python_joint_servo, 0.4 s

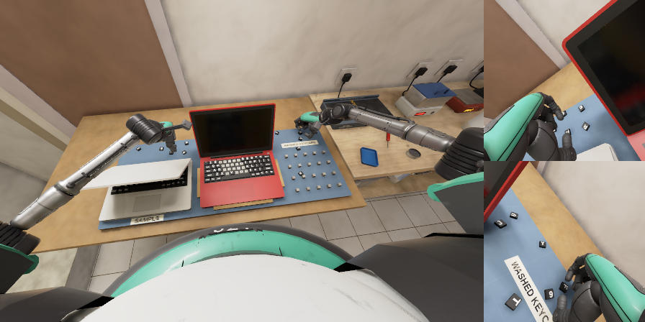R joints 53 53 -77 65 93 -30 -26, 551 -344 887, -1 -1 -100, 89 45 -1, 14, tips 17 26 106, 17 68 108, 6 44 75, -10 40 66, -21 40 59. L joints 28 45 -46 105 20 -69 55, 497 206 956, 0 1 -100, -99 -13 0, 14, tips 17 -27 106, 17 -68 108, 7 -44 74, -10 -41 66, -21 -39 60. Torso joints 420. Base. Head -7 58. Camera 72 -8 1466, 53 -6 -85, -11 -99 0
right.servo_j([0.920, 0.927, -1.349, 1.136, 1.627, -0.525, -0.452])
right.gripper.move(0.014)
right.move_thumb(0.017, 0.026, 0.106)
right.move_index(0.017, 0.068, 0.108)
right.move_middle(0.006, 0.044, 0.075)
right.move_ring(-0.010, 0.040, 0.066)
right.move_little(-0.021, 0.040, 0.059)
left.servo_j([0.484, 0.778, -0.802, 1.828, 0.348, -1.206, 0.956])
left.gripper.move(0.014)
left.move_thumb(0.017, -0.027, 0.106)
left.move_index(0.017, -0.068, 0.108)
left.move_middle(0.007, -0.044, 0.074)
left.move_ring(-0.010, -0.041, 0.066)
left.move_little(-0.021, -0.039, 0.060)
torso.move(0.420)
base.move(0.000, 0.000, 0.000)
head.move(-0.114, 1.004)

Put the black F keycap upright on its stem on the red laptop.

right.servo_j([0.917, 0.872, -1.340, 1.042, 1.620, -0.500, -0.449])
right.move_middle(0.006, 0.044, 0.074)
right.move_ring(-0.010, 0.040, 0.067)
left.move_little(-0.021, -0.039, 0.059)
head.move(-0.113, 1.003)
